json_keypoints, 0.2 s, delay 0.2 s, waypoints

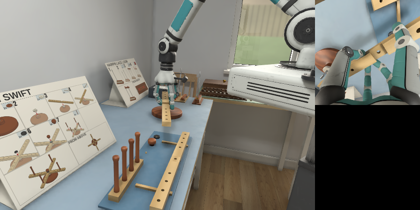R 541 144 139, -4 3 -100, 60 80 0, 29, tips 0 -23 146, 89 -29 145, 12 19 146, -12 19 145, -89 -29 145. Camera -209 736 428, 77 -56 -31, -58 -81 4
{"arm": {"points": [545.5, 140.3, 258.5, 526.0, 124.4, 138.7, 555.0, 163.6, 138.7], "thumb": [0.0, -22.6, 146.2], "index": [89.4, -29.4, 144.6], "middle": [11.6, 18.7, 145.7], "ring": [-12.4, 18.7, 145.2], "little": [-89.2, -29.1, 144.9]}}

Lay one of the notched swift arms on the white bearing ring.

{"arm": {"points": [638.0, 67.6, 261.4, 624.3, 55.6, 141.5, 643.0, 84.9, 141.5], "thumb": [0.0, 5.8, 127.6], "index": [89.1, -29.3, 144.8], "middle": [4.6, -6.2, 131.7], "ring": [-6.2, -4.2, 133.2], "little": [-90.0, -29.5, 144.8]}}
